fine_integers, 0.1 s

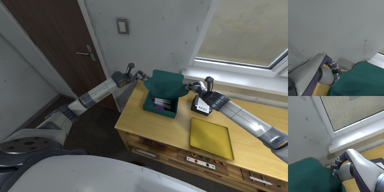R 649 -111 193, 39 75 -53, 89 -46 0, 0, tips 14 38 124, 24 49 125, 6 53 126, -10 42 57, -22 41 52. L 656 160 191, 34 -78 -53, -91 -40 0, 0, tips 14 -39 123, 23 -51 124, 6 -54 125, -10 -41 57, -22 -41 52. Base. Camera 124 22 628, 63 19 -75, 29 -96 0
64891,-11099,19300,-20289,-12430,-11262,0,1426,3786,12388,2448,4918,12515,604,5258,12556,-1027,4158,5664,-2170,4118,5164,65607,15999,19150,19773,-12869,10981,0,1440,-3865,12324,2271,-5090,12430,568,-5353,12516,-961,-4106,5721,-2170,-4136,5166,0,0,0

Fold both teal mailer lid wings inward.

64607,-10917,19192,-21752,-10699,-12083,39,1664,5441,11792,2144,4083,12158,519,4305,12073,-1016,4251,5570,-2149,4166,5110,65246,15826,19058,21302,-11222,11826,0,1718,-5231,11814,2207,-4564,12146,524,-4475,12062,-968,-4118,5707,-2139,-4133,5158,-4,-1,0
